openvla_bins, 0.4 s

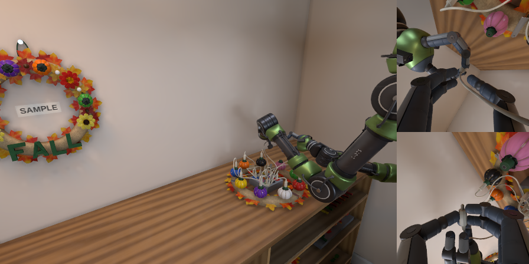R 468 63 1153, -67 4 74, -26 92 -29, 8, tips 0 -13 129, 12 12 129, -12 12 131. L 448 41 1131, 78 28 56, -62 27 73, 17, tips 0 16 144, 12 -18 145, -12 -17 146. Base. Camera 630, -3 -95 -31

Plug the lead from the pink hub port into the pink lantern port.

128 128 128 128 128 128 0 128 128 128 128 128 128 128 128 128 128 128 128 127 128 129 43 128 133 130 128 126 129 128 124 129 128 128 128
